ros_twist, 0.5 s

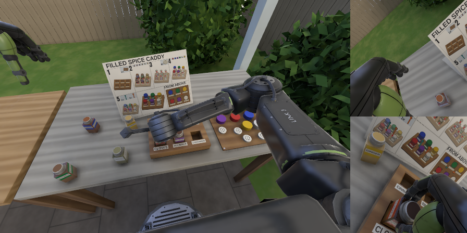R 409 -2 85, -1 1 -100, 100 -1 -1, 38, tips 15 19 124, 24 72 125, 6 72 125, -10 42 56, -22 42 51. L 506 304 373, 0 0 -100, -100 0 0, 96, tips 15 12 123, 21 -106 124, 4 -106 125, -13 -107 122, -28 -104 102. Base. Head -11 50. Camera 99 -13 570, 63 -12 -77, -19 -98 0

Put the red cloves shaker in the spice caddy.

right_twist: {linear: {x: 0.000, y: 0.000, z: -0.020}, angular: {x: 0.00, y: 0.00, z: 0.00}}
right_gripper: {position: 0.023}
right_thumb: {thumb_x: -0.002, thumb_y: -0.015, thumb_z: 0.007}
right_index: {index_x: 0.001, index_y: 0.007, index_z: 0.003}
right_middle: {middle_x: 0.001, middle_y: 0.007, middle_z: 0.004}
right_ring: {ring_x: 0.000, ring_y: 0.000, ring_z: 0.000}
right_little: {little_x: 0.000, little_y: 0.000, little_z: 0.000}
left_twist: {linear: {x: 0.000, y: 0.000, z: 0.000}, angular: {x: 0.00, y: 0.00, z: 0.00}}
left_gripper: {position: 0.096}
left_thumb: {thumb_x: 0.000, thumb_y: 0.000, thumb_z: 0.000}
left_index: {index_x: 0.000, index_y: 0.000, index_z: 0.000}
left_middle: {middle_x: 0.000, middle_y: 0.000, middle_z: 0.000}
left_ring: {ring_x: 0.000, ring_y: 0.000, ring_z: 0.000}
left_little: {little_x: 0.000, little_y: 0.000, little_z: 0.000}
cmd_vel: {linear: {x: 0.000, y: 0.000}, angular: {z: 0.000}}
head: {pan: 0.00, tilt: 0.00}
